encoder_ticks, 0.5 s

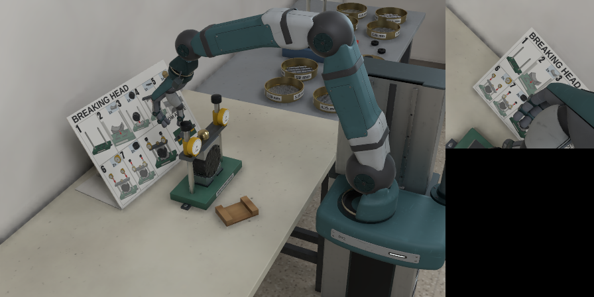R joints 89 14 95 47 0, 87 -532 246, 0 21 -98, 2 -98 -21, 32, tips 16 28 123, 21 75 125, 4 74 125. Torso joints 546. Base. Camera 1131 235 1013, -72 -42 -56, -48 88 -5
3057,2203,3126,2580,2050,32,16,28,123,21,75,125,4,74,125,546,0,0,2048

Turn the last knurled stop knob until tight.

3052,2145,3204,2555,2046,42,12,17,124,21,74,125,4,74,125,546,0,0,2048
